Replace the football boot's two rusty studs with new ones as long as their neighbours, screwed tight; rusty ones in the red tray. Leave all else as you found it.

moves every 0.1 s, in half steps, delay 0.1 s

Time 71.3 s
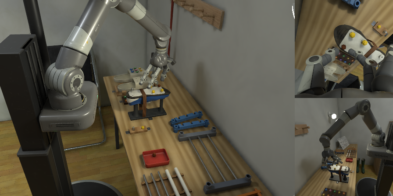C533 R526680577500600500430500428027t500474676i530624657m500524678r470624657e462554528

hold
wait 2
R500508500
R498518499
R498526499
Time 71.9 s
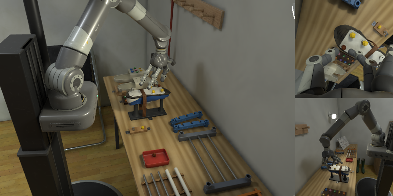C533 R526681577500600500430500428027t500474676i530624657m500524678r470624657e462554528

R500528500
R500522500
R500514500t500505500m500496500
R500508500m500495500
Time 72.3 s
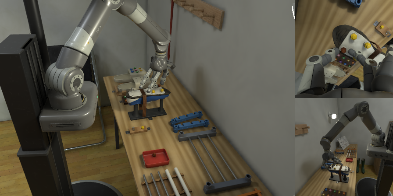C533 R526686577500600500430500428027t500474676i530624657m500524678r470624657e463556530

Rt500505500m500495500
R501502498t500505500m500495500
Rt500505500m500495500
Rt500505500m500495500
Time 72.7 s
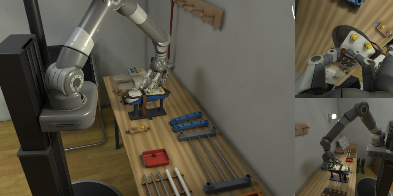C533 R526687577500600500430500428016t500479676i530624657m500518678r470624657e464557531

Rt500501500m500499500
Rt500510496i500497503m500484493r500497503
Rt500521490i500493506m500469484r500494505
R500500500500498500500t500528485m500459475r500493506
R500500500500488500500i500492506m500461477r500492506
